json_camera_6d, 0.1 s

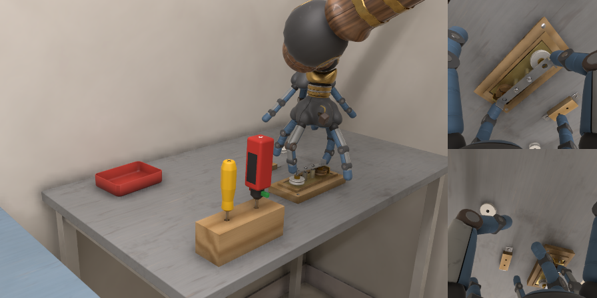R 266 -86 1499, -2 95 32, 23 32 -92, 53, tips 0 -37 178, 144 0 159, 0 36 179, -144 0 159. L 230 36 1286, -7 96 28, -73 14 -67, 122, tips 0 71 179, 116 0 177, 0 -70 178, -116 0 177. Base. Camera 519, 2 -95 -32
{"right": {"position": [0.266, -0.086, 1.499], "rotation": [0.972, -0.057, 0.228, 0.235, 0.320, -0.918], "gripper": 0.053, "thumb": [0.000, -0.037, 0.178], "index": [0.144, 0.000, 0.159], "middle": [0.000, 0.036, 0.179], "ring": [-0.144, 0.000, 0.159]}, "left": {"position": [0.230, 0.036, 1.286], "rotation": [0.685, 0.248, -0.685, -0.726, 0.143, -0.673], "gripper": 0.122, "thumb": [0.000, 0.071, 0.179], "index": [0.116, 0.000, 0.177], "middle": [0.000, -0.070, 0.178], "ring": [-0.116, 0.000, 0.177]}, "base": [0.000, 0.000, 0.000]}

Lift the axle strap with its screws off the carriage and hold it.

{"right": {"position": [0.266, -0.086, 1.499], "rotation": [0.972, -0.057, 0.228, 0.235, 0.320, -0.918], "gripper": 0.054, "thumb": [0.000, -0.036, 0.178], "index": [0.146, 0.000, 0.157], "middle": [0.000, 0.036, 0.179], "ring": [-0.146, 0.000, 0.157]}, "left": {"position": [0.229, 0.035, 1.285], "rotation": [0.685, 0.249, -0.685, -0.727, 0.169, -0.665], "gripper": 0.107, "thumb": [0.000, 0.057, 0.177], "index": [0.115, 0.000, 0.177], "middle": [0.000, -0.049, 0.175], "ring": [-0.115, 0.000, 0.177]}, "base": [0.000, 0.000, 0.000]}
